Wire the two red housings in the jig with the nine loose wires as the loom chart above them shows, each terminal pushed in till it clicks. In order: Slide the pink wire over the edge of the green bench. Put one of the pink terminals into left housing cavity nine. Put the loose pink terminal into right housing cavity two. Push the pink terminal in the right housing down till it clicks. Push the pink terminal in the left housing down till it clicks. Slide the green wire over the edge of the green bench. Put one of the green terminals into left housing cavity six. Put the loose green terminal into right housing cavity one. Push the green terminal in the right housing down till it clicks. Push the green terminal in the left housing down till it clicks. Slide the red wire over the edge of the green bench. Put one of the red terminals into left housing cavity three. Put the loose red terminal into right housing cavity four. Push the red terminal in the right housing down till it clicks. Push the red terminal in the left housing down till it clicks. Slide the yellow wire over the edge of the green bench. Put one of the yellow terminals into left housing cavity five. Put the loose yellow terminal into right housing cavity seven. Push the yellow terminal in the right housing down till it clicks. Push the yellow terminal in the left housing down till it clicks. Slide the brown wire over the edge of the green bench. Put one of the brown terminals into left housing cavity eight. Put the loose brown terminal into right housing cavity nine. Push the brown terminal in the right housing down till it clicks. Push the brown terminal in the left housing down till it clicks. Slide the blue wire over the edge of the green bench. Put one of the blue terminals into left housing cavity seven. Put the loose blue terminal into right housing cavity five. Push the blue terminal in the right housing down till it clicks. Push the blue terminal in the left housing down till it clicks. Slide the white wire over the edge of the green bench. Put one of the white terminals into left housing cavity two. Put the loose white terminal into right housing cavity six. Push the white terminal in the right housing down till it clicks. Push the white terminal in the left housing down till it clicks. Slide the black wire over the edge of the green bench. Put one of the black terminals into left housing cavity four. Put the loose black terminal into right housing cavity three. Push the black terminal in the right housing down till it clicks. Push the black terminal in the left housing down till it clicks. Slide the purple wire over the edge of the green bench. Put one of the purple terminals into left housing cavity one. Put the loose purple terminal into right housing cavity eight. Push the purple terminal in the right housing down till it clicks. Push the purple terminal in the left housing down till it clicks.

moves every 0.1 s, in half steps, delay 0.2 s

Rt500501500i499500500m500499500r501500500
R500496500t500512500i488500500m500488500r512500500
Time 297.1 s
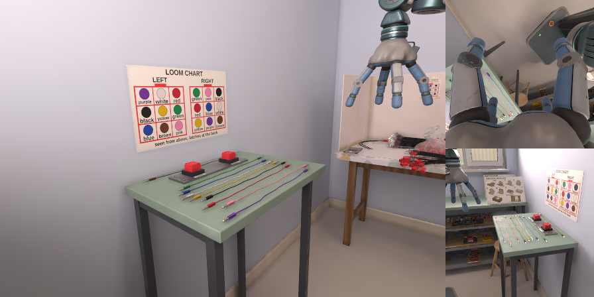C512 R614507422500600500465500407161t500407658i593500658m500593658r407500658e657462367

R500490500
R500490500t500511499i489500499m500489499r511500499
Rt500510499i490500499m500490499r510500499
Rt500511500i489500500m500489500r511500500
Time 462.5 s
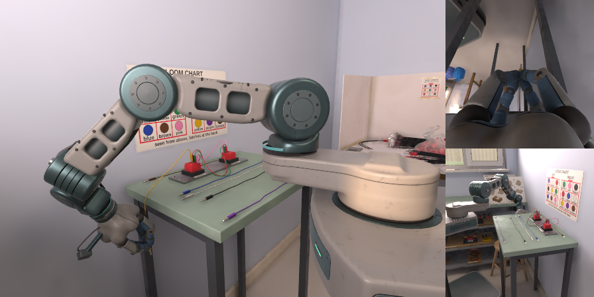C512 R439597400533583545477460589002t500491661i512500661m500511661r488500661e467496363

R492418484500488500500t500515494i484500491m500484491r516500491
R500398487498484501500t500516493i483500489m500483489r518500489
R507388491498480501500t500513494i486500492m500486492r514500492
R511384494498478501500
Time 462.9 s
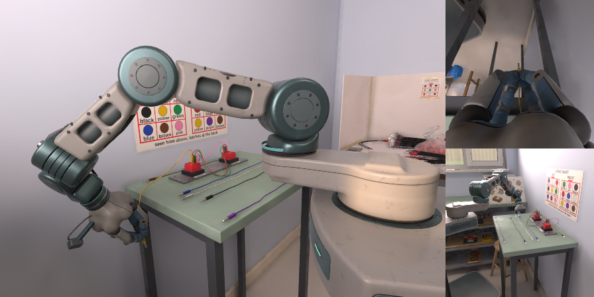C512 R437580397528583547470461587000t500492660i511500660m500510660r489500660e471483360

R513384495497478499500
R522386501497474499500
R536390510497468499500e586422519
R560400523497458499500
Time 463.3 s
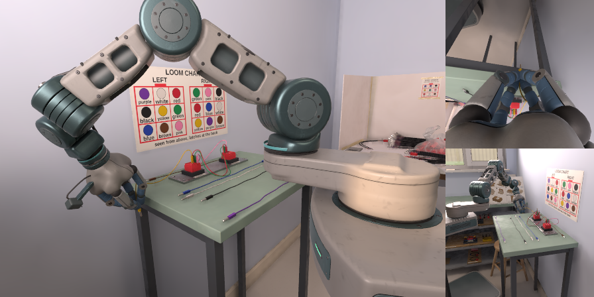C512 R440555396519585550455462581000t500492660i511500660m500510660r489500660e484464361

R579412535497452499500
R590426541497448497500
R596438546497446497500
R596444548497446497500
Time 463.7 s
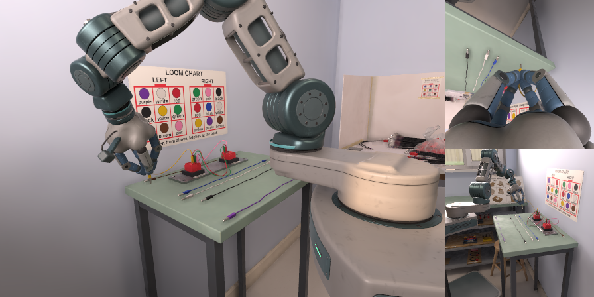C512 R455536402501586551430464561000t500492660i511500660m500510660r489500660e513447371

R596444548497446497500
R596446546497446497500
R595446548497444497500
R593446551495444498500
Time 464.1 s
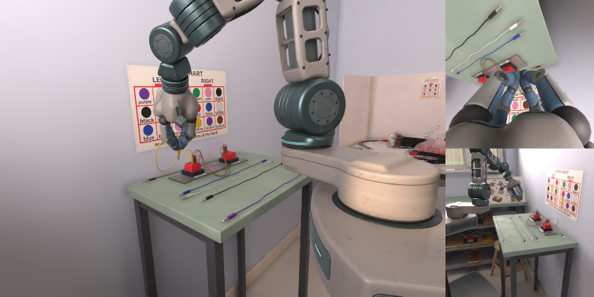C512 R473525411483587547412466532000t500492660i511500660m500510660r489500660e550441384

R591450556494446496500
R587454564496446495500
R580460573496444495500
R572468584496444495500
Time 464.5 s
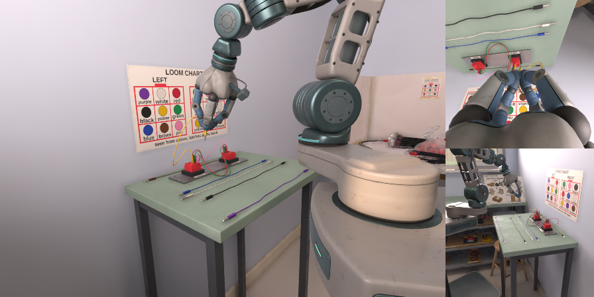C512 R492515422468589534405468495000t500492660i511500660m500510660r489500660e584444384

R561478597496446495500
R547494609496452495500
R532508616496456495500
R518520617497460492500
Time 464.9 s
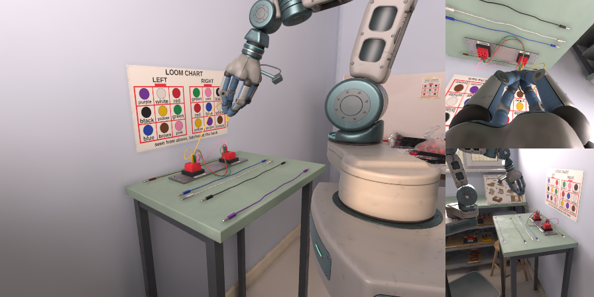C512 R508509443461591515415471455000t500492660i511500660m500510660r489500660e582441382

R506528615497464492500
R499530613498466494500
R494534605500470494500
R479538576500478496500e462548593
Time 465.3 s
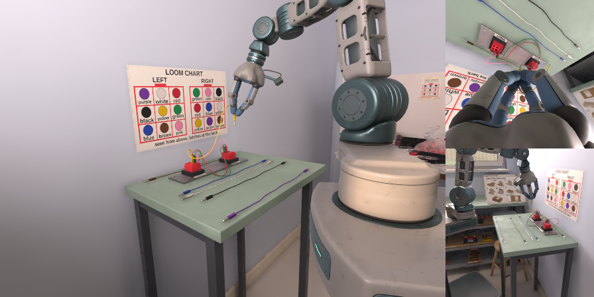C512 R511513465463593503428474436000t500492660i511500660m500510660r489500660e570445409

R465536545501488497500e468538559
R467528521
R473518508
R485508501
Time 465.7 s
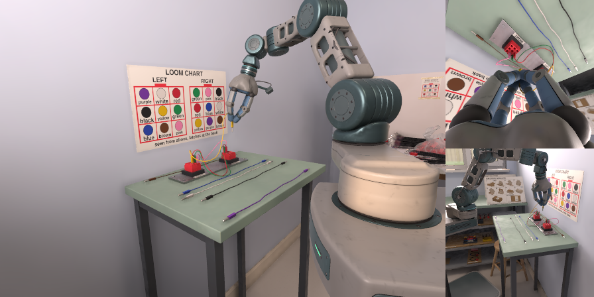C512 R507521479466594498437476426000t500492660i511500660m500510660r489500660e563453423

hold
hold
hold
hold
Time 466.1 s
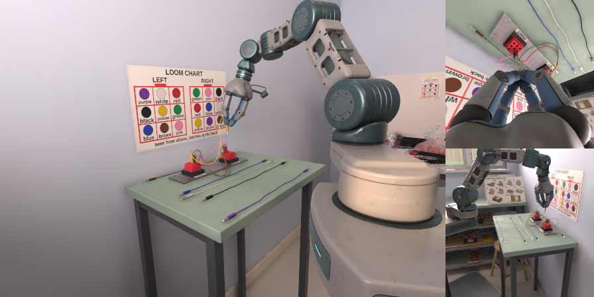C512 R504523480466594498437476426000t500492660i511500660m500510660r489500660e562454423

hold
hold
hold
hold
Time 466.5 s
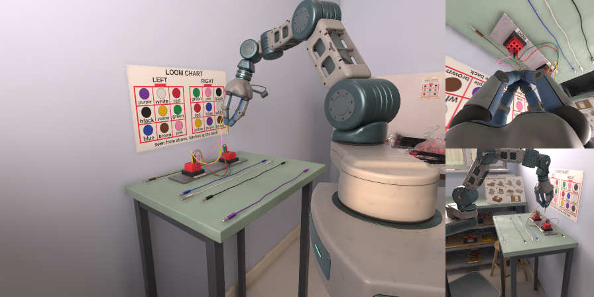C512 R504523480466594498437476426000t500492660i511500660m500510660r489500660e562453423

hold
hold
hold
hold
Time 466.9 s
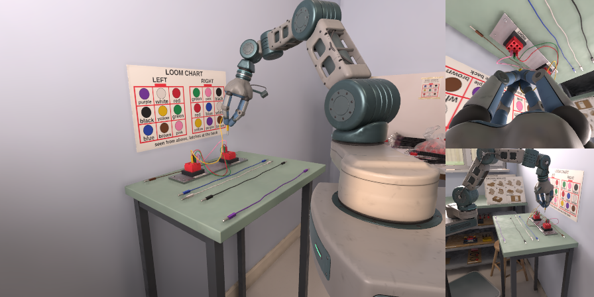C512 R504523480466594498437476426000t500492660i511500660m500510660r489500660e562453423

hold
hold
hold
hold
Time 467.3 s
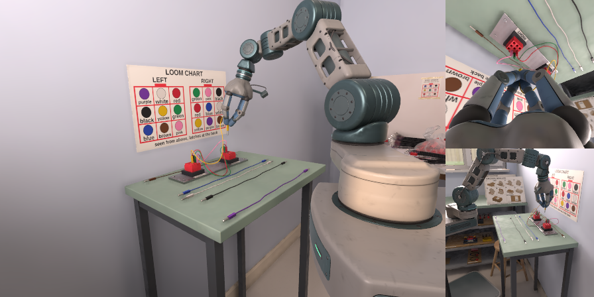C512 R504523480466594498437476426000t500492660i511500660m500510660r489500660e562453423

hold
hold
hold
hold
